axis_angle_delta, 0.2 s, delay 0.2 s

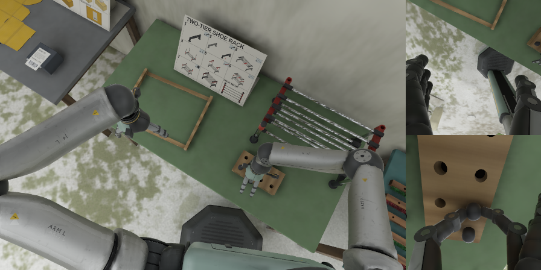R 410 -58 56, 0 0 -100, -99 16 0, 17, tips 0 -18 143, 23 95 136, 0 17 146, -23 93 137. L 430 363 443, -1 0 -100, 0 -100 0, 126, tips 0 76 145, 23 -74 147, 0 -74 147, -23 -74 147. Base. Camera 203 122 1260, 28 5 -96, 14 -99 -1

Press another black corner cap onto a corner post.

right position: 0.3 -0.2 4.3; rotation: -0.02 0.38 -0.93 0.5; gripper: 0.2; thumb: 0.0 2.8 -1.5; index: 0.0 -0.7 0.5; middle: 0.0 -4.5 -3.0; ring: 0.0 -1.0 0.6
left position: 0.0 0.0 0.0; rotation: 0.81 -0.58 -0.05 0.1
